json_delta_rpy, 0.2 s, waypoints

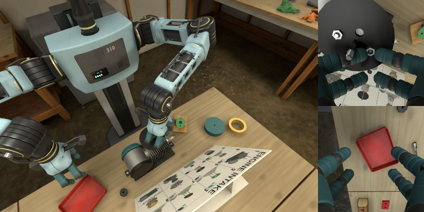R 411 -264 216, 0 0 -100, 100 0 0, 54, tips 18 -35 131, 19 35 131, -19 34 131, -19 -35 131. L 462 35 182, -1 0 -100, -46 89 1, 7, tips 19 12 109, 19 -12 109, -19 -12 109, -19 11 109. Base. Camera 706 -87 723, -54 28 -79, 54 84 -7

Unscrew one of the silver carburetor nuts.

{"right": {"position": {"x": -0.2, "y": -0.2, "z": 0.0}, "thumb": {"thumb_x": 0.0, "thumb_y": -0.2, "thumb_z": 0.0}, "index": {"index_x": 0.0, "index_y": 0.4, "index_z": 0.0}, "middle": {"middle_x": 0.0, "middle_y": 0.4, "middle_z": 0.0}, "ring": {"ring_x": 0.0, "ring_y": -0.4, "ring_z": 0.0}}, "left": {"position": {"x": -0.8, "y": 0.0, "z": -0.5}, "rotation": {"roll": 0.0, "pitch": -0.6, "yaw": 2.5}, "grip": 0.00, "thumb": {"thumb_x": 0.0, "thumb_y": -5.0, "thumb_z": 0.0}, "index": {"index_x": 0.0, "index_y": 5.0, "index_z": 0.0}, "middle": {"middle_x": 0.0, "middle_y": 5.0, "middle_z": 0.0}, "ring": {"ring_x": 0.0, "ring_y": -5.0, "ring_z": 0.0}}}
